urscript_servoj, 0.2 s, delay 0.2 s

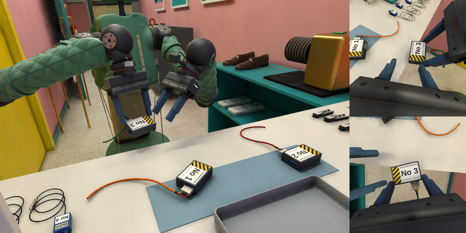R joints 78 46 -65 101 -107 96 -138, 851 -257 88, 26 3 -96, 12 -99 0, 74. L joints 58 0 -32 81 63 -90 149, 893 -189 94, 9 -71 -70, -99 -12 -1, 60. Torso joints 430. Camera 1402 -429 343, -80 43 -42, 50 86 -5
servoj([1.3616, 0.8116, -1.1337, 1.7617, -1.8648, 1.6792, -2.4008]) # right
rq_move(84) # right
servoj([1.0166, -0.0022, -0.5635, 1.4066, 1.0921, -1.5736, 2.5960]) # left
rq_move(117) # left
set_torso([0.430])

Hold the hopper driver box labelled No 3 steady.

servoj([1.3619, 0.8173, -1.1319, 1.7688, -1.8600, 1.6827, -2.3989]) # right
rq_move(106) # right
servoj([1.0152, -0.0043, -0.5644, 1.4133, 1.0913, -1.5766, 2.6031]) # left
